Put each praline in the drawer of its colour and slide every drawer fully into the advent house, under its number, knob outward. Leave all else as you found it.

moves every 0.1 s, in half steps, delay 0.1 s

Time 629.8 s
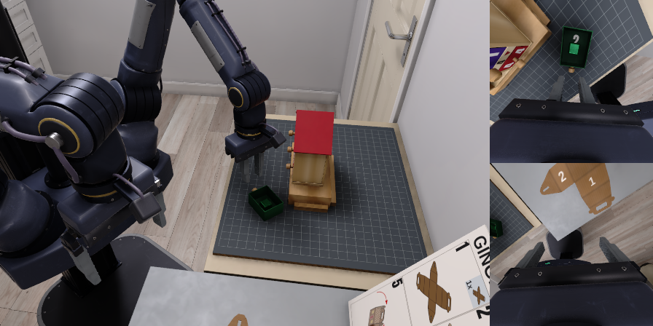C541 R458614334500600500439500421110e382548353 L504661419503600494416500446028e461550464

L498498502500500500500
hold
hold
hold
hold
L503520492
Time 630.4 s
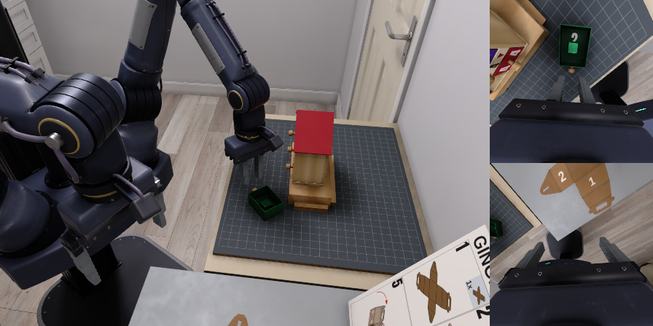C541 R458614334500600500439500421110e382548353 L504661419503600494415500447028e461550464

L508538487
L506542489
L501530496500500498495
L498518502
L498506502498500500495
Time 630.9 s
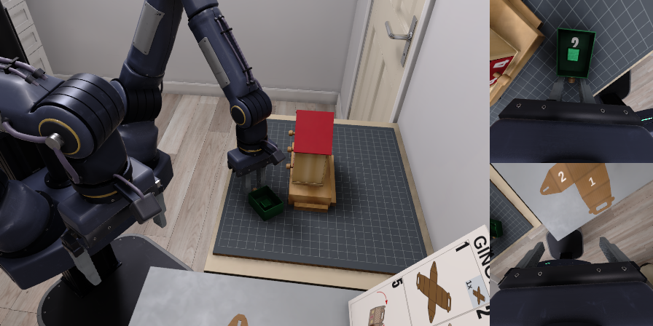C541 R458614334500600500439500421110e382548353 L505670417504600495415500447028e467552458

hold
L500498500500500500495
hold
hold
L498498500500500500495
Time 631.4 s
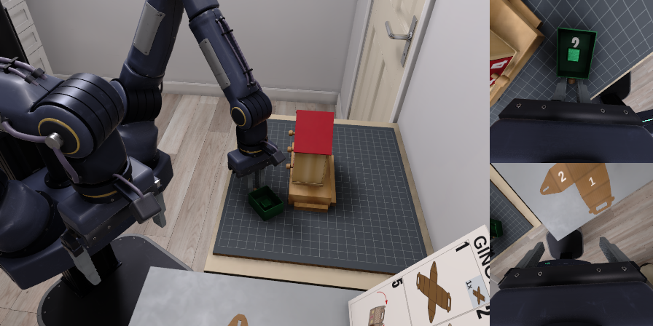C541 R458614334500600500439500421110e382548353 L505670417504600494415500447018e467552458

hold
L498498500500500500496
L498500502
L498500502500500500496
L498498502500500500504
hold
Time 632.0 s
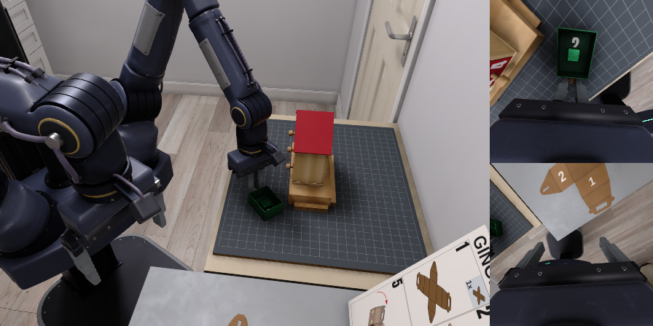C541 R458614334500600500439500421110e382548353 L505670417503600494415500447013e467552458

L498488502
L498468502
L488454512500490500500
L471450530500474500500
L464458555500452500500
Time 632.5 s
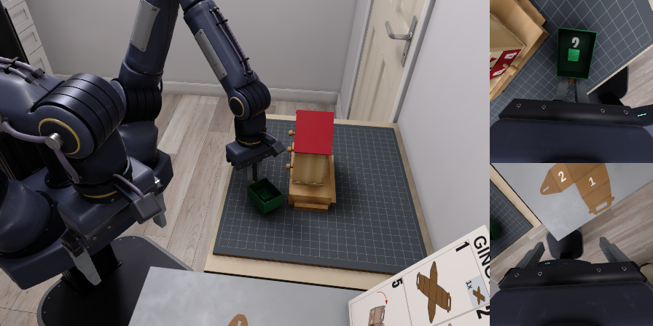C541 R458614334500600500439500421110e382548353 L503663419504600495418500443013e463550461

L467466578500430500500
L487478591500416500500
L515488592500412500500
L538498575500426500500
L549500547502450500500
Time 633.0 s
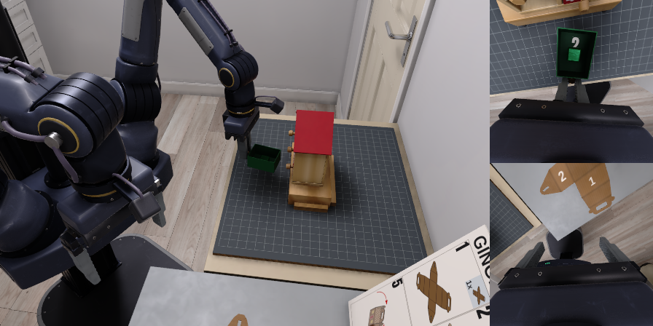C541 R458614334500600500439500421110e382548353 L501657439506600497471499404013e450548477

L541500523502474500500
hold
hold
L498498500
hold
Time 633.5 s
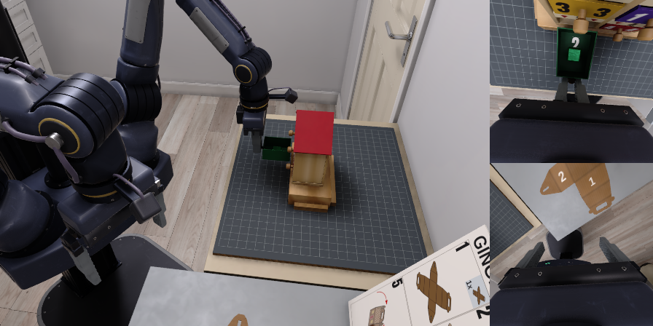C541 R458614334500600500439500421110e382548353 L508657444506600499487500401013e452548475

L500498498
L503498496
L507498497
L509498497
L510498500
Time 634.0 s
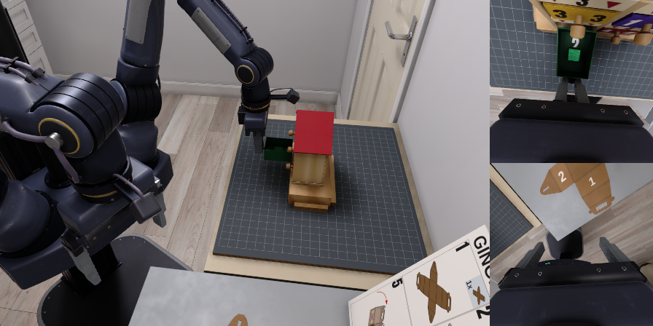C541 R458614334500600500439500421110e382548353 L509657443506600499487500401013e453548474

L510500500
L508500499
L504498499
hold
hold
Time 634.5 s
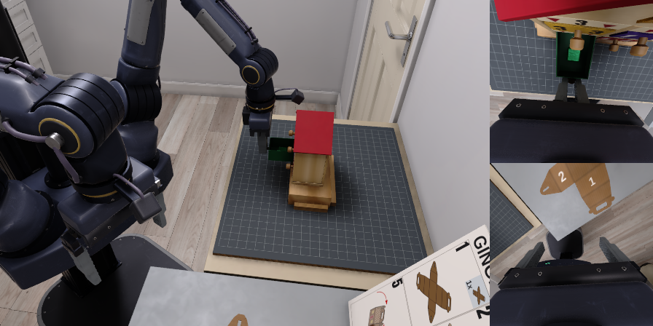C541 R458614334500600500439500421110e382548353 L511657443506600499487500401013e455548473

L512498498
L529498495
L536500494
L533500495500500500510
L518498499
hold
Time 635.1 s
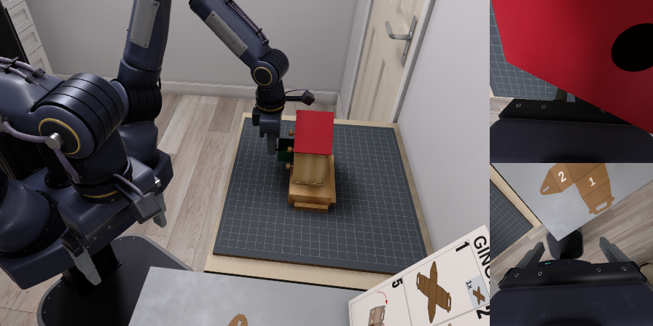C541 R458614334500600500439500421110e382548353 L518657442506600499487500401013e459549469

L498498500
L498498500498500498500
L504500499499500492500
L510500500498500486500
L512500498497500481500
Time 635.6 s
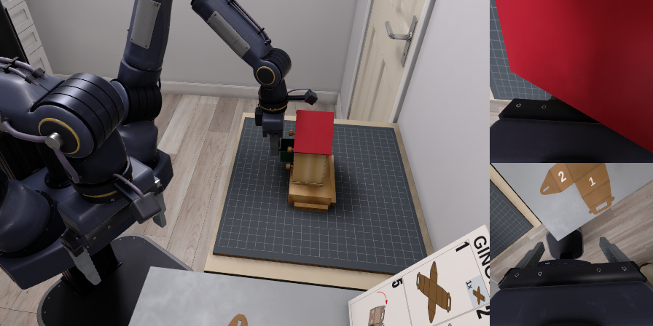C541 R458614334500600500439500421110e382548353 L520657442508600499487500401023e459549469

L512498498497500481500
L512498498497500481500
L514498498497500481500
L514498500497500481500
L512498498499500482500
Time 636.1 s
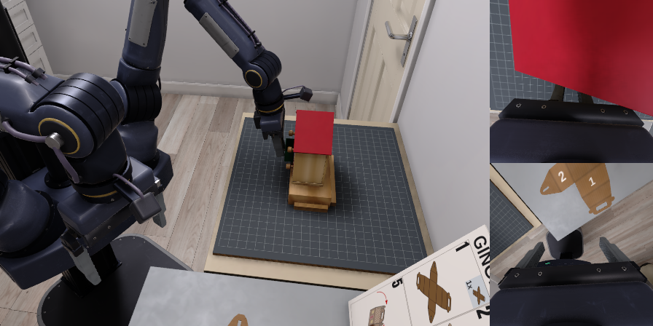C541 R458614334500600500439500421110e382548353 L523658441525597497487500401023e457549470

L512498498499500482500
L512498498497500479500
L512500500497500481500
L511500498497500483500
L509498497498500488500
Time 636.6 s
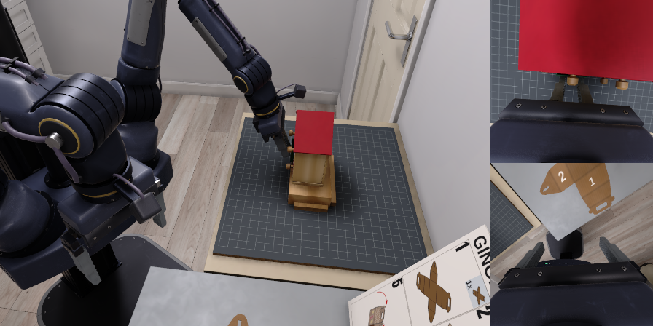C541 R458614334500600500439500421110e382548353 L527658441541591495487500401023e455548471

L505498497499502492500
hold
L500498500498500498500
hold
L498498502
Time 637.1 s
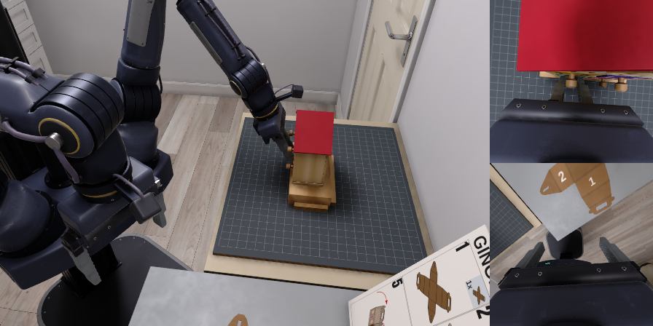C541 R458614334500600500439500421110e382548353 L529658441547588493487500401023e455548470

L494498501
L469494505
L442484508502500502540
L425464510505500509540
L419446511509500518540
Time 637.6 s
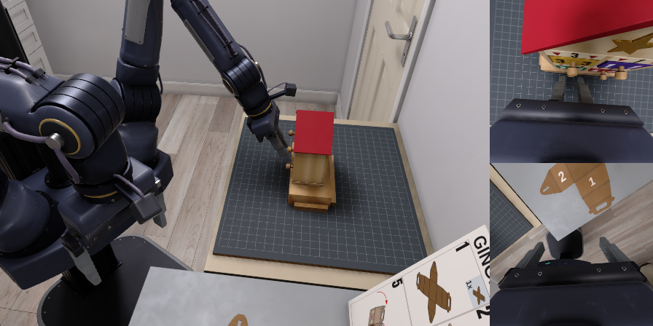C541 R458614334500600500439500421110e382548353 L523656441546588494487500401023e451548475

L427446510504500515540
L444456507497500508540
L469474505495500503540e475520553
L488488502498500502540
L498498500500500500538
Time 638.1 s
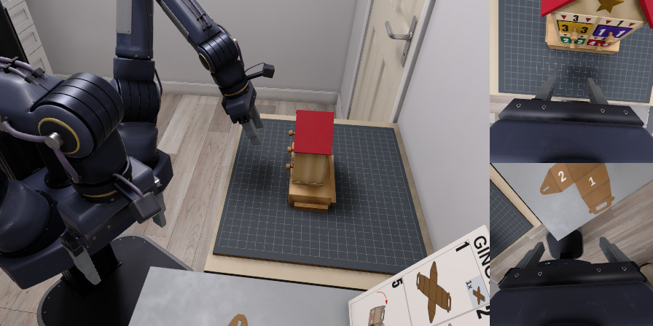C541 R458614334500600500439500421110e382548353 L508645444538592494487500401074e438553496

hold
hold
hold
hold
hold
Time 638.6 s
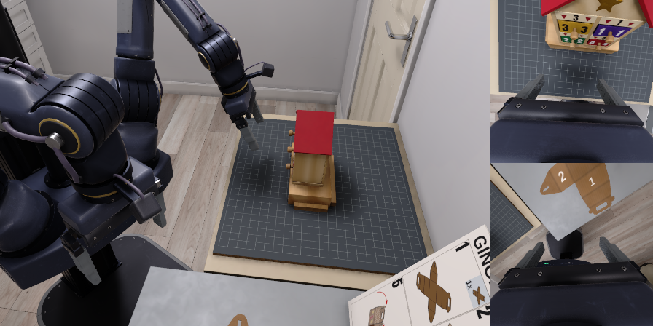C541 R458614334500600500439500421110e382548353 L508645443538592495487500401105e438553496

hold
hold
hold
hold
hold
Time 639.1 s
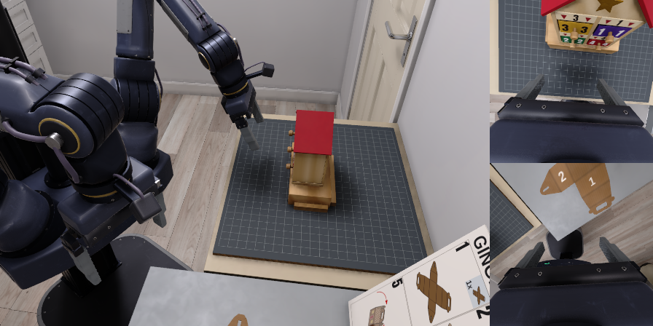C541 R458614334500600500439500421110e382548353 L508645443538592495487500401105e438553496

done
